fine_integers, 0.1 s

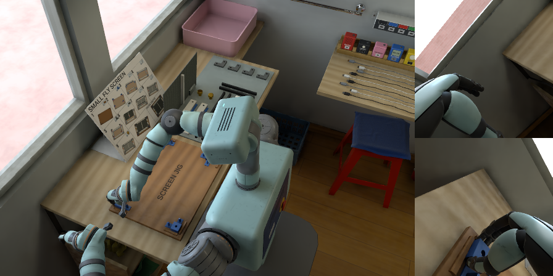R 527 12 34, -1 -13 -99, 100 -5 0, 27, tips 13 19 104, 17 57 105, 3 59 105. L 516 253 130, 10 -1 -99, -99 0 -10, 81, tips 13 10 103, 18 -89 104, 3 -90 105. Base. Camera -143 632 1384, 28 -60 -75, -91 -42 0
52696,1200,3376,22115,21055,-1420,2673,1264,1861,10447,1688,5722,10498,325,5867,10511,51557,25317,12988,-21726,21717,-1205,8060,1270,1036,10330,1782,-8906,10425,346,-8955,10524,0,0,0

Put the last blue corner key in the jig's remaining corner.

52710,1187,3307,22120,21061,-1451,1231,1365,3363,10147,1688,4827,10299,325,5368,10411,51578,25310,12991,-21726,21719,-1208,8060,1270,1036,10330,1782,-8906,10425,346,-8955,10524,1,-4,1
